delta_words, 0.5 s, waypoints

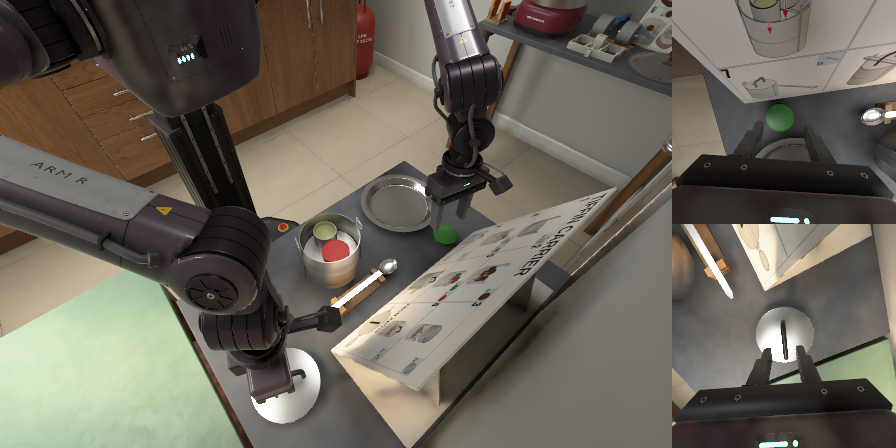R -102 521 133, 1 100 0, 32 0 -95, 34. L 225 542 440, 5 99 -11, -90 -1 -43, 58. Camera 612, -2 78 62, 100 3 0

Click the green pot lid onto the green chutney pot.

R right 0 tipaway 0 L right 9 down 22 away 4 tipright 1
